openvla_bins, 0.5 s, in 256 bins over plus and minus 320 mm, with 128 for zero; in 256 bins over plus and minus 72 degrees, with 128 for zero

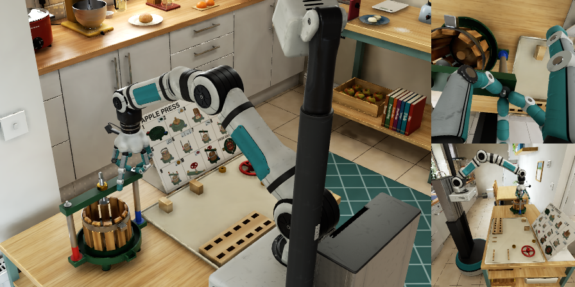R -255 85 1781, 0 85 52, 100 1 -2, 15, tips 0 -16 132, 94 -30 143, 9 13 133, -9 12 132, -94 -31 143. Base. Camera 1251, 0 -85 -52

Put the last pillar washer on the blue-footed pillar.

128 129 129 128 128 128 1 128 128 128 128 128 128 128 128 128 128 128 128 128 128 128 128 128 128
